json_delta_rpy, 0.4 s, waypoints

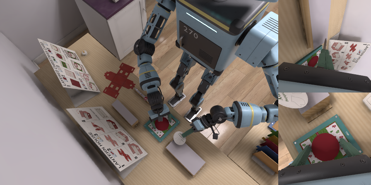R 470 118 828, 16 42 -89, 94 -34 0, 92. L 445 260 902, 79 -26 -55, 53 -17 83, 0. Camera 705 331 1974, -22 -36 -91, -73 68 -10

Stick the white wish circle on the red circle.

{"right": {"position": {"x": 0.3, "y": -0.2, "z": 4.2}, "rotation": {"roll": 0.0, "pitch": 0.0, "yaw": -0.1}, "grip": 0.84}, "left": {"position": {"x": 0.0, "y": -0.2, "z": 0.1}}}
